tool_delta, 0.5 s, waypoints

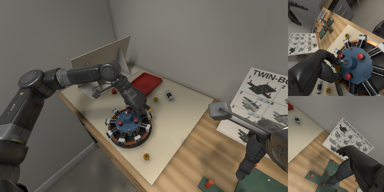R 221 324 131, 0 100 0, 67 0 74, 96, tips 15 -12 123, 21 106 124, 4 106 125, -13 107 122, -28 104 102. L -67 460 392, 8 97 22, -72 -10 69, 20, tips 16 -26 124, 24 -63 125, 6 -60 126, -10 -40 66, -21 -39 59. Base. Camera 1398, -5 68 73, 100 8 0

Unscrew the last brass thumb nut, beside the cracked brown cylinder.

R500500500 L500501501493503470482t501487497i499508498m500504497r500500494l501499495 B500500500
